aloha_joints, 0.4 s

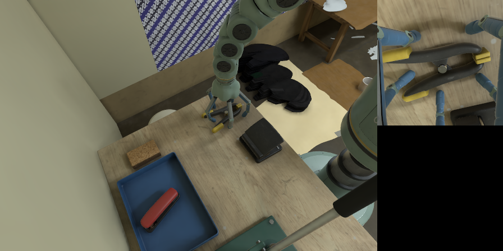R joints 67 26 -18 15 12 13 -149, 399 -369 15, 0 0 -100, -31 95 0, 106, tips 0 -55 192, 64 -21 191, 39 54 192, -32 45 192, -46 -15 191. Torso joints 261. Camera 681 66 774, -15 -52 -84, -88 47 -13
[1.170, 0.447, -0.313, 0.266, 0.205, 0.235, -2.599, 0.58, 0.000, -0.055, 0.192, 0.064, -0.021, 0.191, 0.039, 0.054, 0.192, -0.032, 0.045, 0.192, -0.046, -0.015, 0.191, 0.261]

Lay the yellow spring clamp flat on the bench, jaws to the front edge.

[1.096, 0.360, -0.321, 0.344, 0.422, 0.187, -2.743, 0.59, 0.000, -0.058, 0.191, 0.060, -0.020, 0.191, 0.037, 0.050, 0.192, -0.034, 0.047, 0.192, -0.055, -0.018, 0.192, 0.261]
